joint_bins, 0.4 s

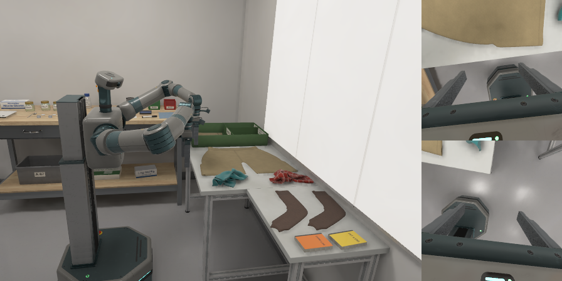R joints 116 55 -93 125 112 -95 71, 460 -264 980, 0 0 -100, 0 -100 0, 128. L joints 117 33 -107 106 111 -82 68, 569 148 948, 0 0 -100, 0 -100 0, 128. Torso joints 563. Base. Camera 289 -1629 1536, 20 93 -31, 98 -20 4

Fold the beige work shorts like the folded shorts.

128 126 128 127 128 128 128 255 127 129 128 127 128 128 126 255 128 133 137 128
